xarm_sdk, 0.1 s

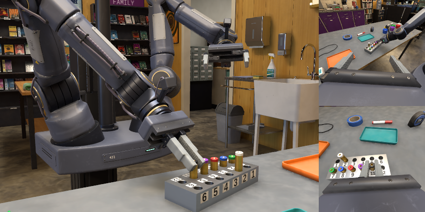R 568 -91 887, 80 12 -59, 14 -99 0, 15. L 341 231 1072, 65 -66 -37, -73 -69 -5, 110. Camera 1023 -489 1094, -81 56 -15, 57 82 -1
right.set_servo_cartesian([567.9, -90.6, 887.4, -179.8, -53.6, 8.2])
right.set_gripper_position(116)
left.set_servo_cartesian([341.1, 230.5, 1072.2, -172.2, -68.4, -53.8])
left.set_gripper_position(850)

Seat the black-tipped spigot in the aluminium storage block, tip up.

right.set_servo_cartesian([568.4, -91.0, 887.7, -180.5, -53.2, 8.7])
right.set_gripper_position(231)
left.set_servo_cartesian([341.4, 230.5, 1072.3, -172.0, -68.4, -54.0])
